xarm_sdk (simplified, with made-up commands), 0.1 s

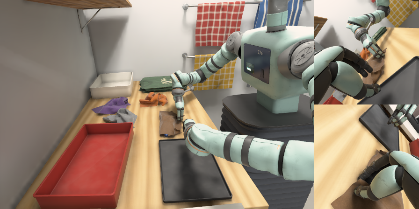R 401 -89 793, 0 0 -100, 17 99 0, 10, tips 12 25 105, 17 48 105, 4 48 105. L 411 131 843, 3 -50 -86, -4 86 -50, 24, tips 12 -21 104, 18 -58 105, 4 -58 105. Base. Camera 551 714 1258, -4 -90 -43, -100 7 -5
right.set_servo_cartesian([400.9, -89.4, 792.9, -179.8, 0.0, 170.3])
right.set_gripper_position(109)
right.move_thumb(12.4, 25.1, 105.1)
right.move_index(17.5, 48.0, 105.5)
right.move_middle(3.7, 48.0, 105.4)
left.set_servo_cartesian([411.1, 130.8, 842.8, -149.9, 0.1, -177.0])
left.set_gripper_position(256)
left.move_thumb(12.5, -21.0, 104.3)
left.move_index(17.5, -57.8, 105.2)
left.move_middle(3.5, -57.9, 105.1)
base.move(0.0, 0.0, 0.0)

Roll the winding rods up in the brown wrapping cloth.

right.set_servo_cartesian([401.2, -89.3, 790.3, -180.0, -0.1, 170.2])
right.set_gripper_position(0)
right.move_thumb(12.4, 32.1, 104.1)
right.move_index(17.5, 42.0, 105.5)
right.move_middle(3.7, 43.0, 105.4)
left.set_servo_cartesian([411.5, 130.9, 842.5, -149.8, 0.1, -177.0])
left.move_thumb(13.2, -20.8, 104.0)
left.move_index(17.1, -58.0, 105.1)
base.move(-0.1, 0.1, 0.0)
